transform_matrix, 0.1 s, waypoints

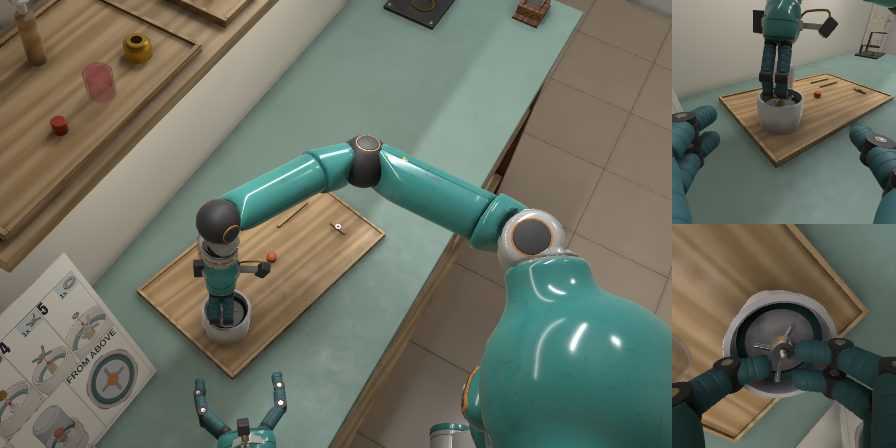R 601 -171 71, -2 13 -99, -13 98 13, 15, tips 0 -18 131, 12 16 131, -12 13 130. L 548 -8 116, 25 -96 -17, -97 -25 1, 108, tips 0 63 145, 12 -62 147, -12 -62 147. Base. Camera 460 494 1321, -3 -57 -82, -99 -7 9
right matrix: -0.992 -0.128 -0.017 0.601 -0.129 0.983 0.130 -0.171 0.000 0.131 -0.991 0.071; gripper: 0.015; thumb: 0.000 -0.018 0.131; index: 0.012 0.016 0.131; middle: -0.012 0.013 0.130
left matrix: 0.046 -0.968 0.245 0.548 -0.159 -0.249 -0.955 -0.008 0.986 0.005 -0.166 0.116; gripper: 0.108; thumb: 0.000 0.063 0.145; index: 0.012 -0.062 0.147; middle: -0.012 -0.062 0.147
base: 0.000 0.000 0.000

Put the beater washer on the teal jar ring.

right matrix: -0.993 -0.114 -0.018 0.601 -0.115 0.985 0.125 -0.171 0.003 0.126 -0.992 0.071; gripper: 0.016; index: 0.012 0.017 0.130; middle: -0.012 0.014 0.130
left matrix: 0.047 -0.968 0.245 0.549 -0.159 -0.249 -0.955 -0.007 0.986 0.005 -0.166 0.116; index: 0.012 -0.062 0.146; middle: -0.012 -0.062 0.146
